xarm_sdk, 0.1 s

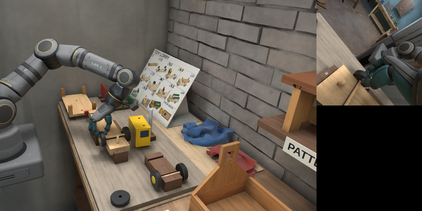R 372 -137 104, 7 11 -99, -100 1 -7, 11, tips 12 27 104, 17 51 105, 3 51 105. Camera 147 -914 576, 45 79 -41, 88 -47 6
arm.set_servo_cartesian([371.9, -136.7, 104.4, -176.2, 6.5, -90.3])
arm.set_gripper_position(120)
arm.move_thumb(12.4, 27.1, 104.4)
arm.move_index(17.1, 50.9, 105.0)
arm.move_middle(3.2, 51.0, 105.2)

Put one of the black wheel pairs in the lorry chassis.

arm.set_servo_cartesian([371.9, -136.2, 97.1, -176.2, 6.5, -90.2])
arm.set_gripper_position(0)
arm.move_thumb(12.7, 40.2, 100.4)
arm.move_index(17.3, 43.8, 102.5)
arm.move_middle(3.5, 46.2, 103.2)
